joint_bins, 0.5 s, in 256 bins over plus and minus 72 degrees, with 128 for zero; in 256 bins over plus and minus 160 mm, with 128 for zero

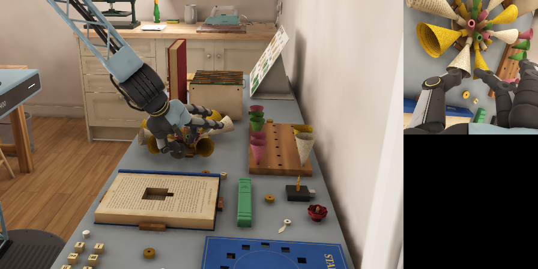R joints 47 46 29 105 35 36 -86, 733 -125 897, 31 56 -77, 77 33 55, 13, tips 0 -20 176, 30 109 169, 0 16 178, -30 108 170. Torso joints 488. Base. Camera 831 -1224 1379, -4 92 -38, 100 4 0

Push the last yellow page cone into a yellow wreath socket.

115 122 120 118 114 123 132 24 128 129 128 128 135 123 128 128 128 128 134 123 127 128 128 128
